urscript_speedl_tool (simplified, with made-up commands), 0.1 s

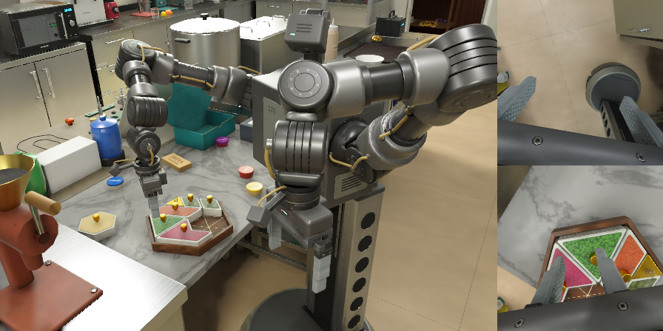R -279 678 994, 0 100 0, -37 0 93, 40. L 67 476 539, 0 100 0, -51 0 86, 110. Base. Camera 789, -1 48 88, 100 2 0

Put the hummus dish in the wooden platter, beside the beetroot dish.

right: speedl(in_tool([0.181, 0.136, -0.009, 0.02, -0.04, -0.09]), a=5)
right: rq_move(162)
left: speedl(in_tool([0.000, 0.000, 0.000, 0.00, 0.00, 0.00]), a=5)
left: rq_move(0)
set_base([0.000, 0.000, 0.00])
